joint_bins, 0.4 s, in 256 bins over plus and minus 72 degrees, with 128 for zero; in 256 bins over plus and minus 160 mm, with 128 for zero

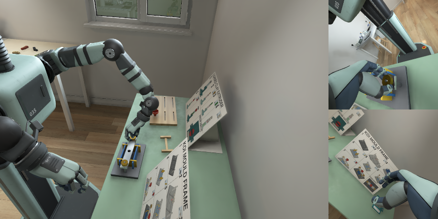R joints 169 68 43 135 75 -5 -28, 405 -300 329, 1 0 -100, 100 -1 1, 34, tips 12 16 104, 20 63 105, 5 63 105, -8 34 55. L joints 112 4 2 80 -37 -57 -115, 452 131 83, 0 0 -100, 76 65 0, 21, tips 12 -22 104, 20 -56 105, 5 -56 105, -9 -36 47. Torso joints 766. Base. Camera 637 -561 792, -5 80 -60, 99 10 6

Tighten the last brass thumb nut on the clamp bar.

128 127 128 128 128 128 129 109 128 128 128 128 128 128 128 128 128 128 128 128 123 107 114 114 115 108 98 20 128 128 128 128 128 128 128 128 128 128 128 128 128 128 128 128
